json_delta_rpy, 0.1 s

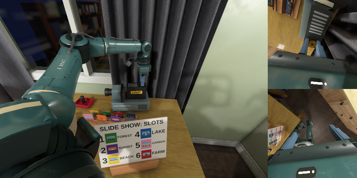R 353 -264 415, 0 0 -100, 0 -100 0, 110. L 535 376 182, 0 0 -100, 68 73 0, 25. Base. Head 41 34. Camera 96 58 504, 62 54 -56, 66 -75 0

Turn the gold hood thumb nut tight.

{"left": {"position": {"x": -0.4, "y": -0.3, "z": -0.1}, "rotation": {"roll": 0.1, "pitch": 0.0, "yaw": -11.1}, "grip": 0.15}}
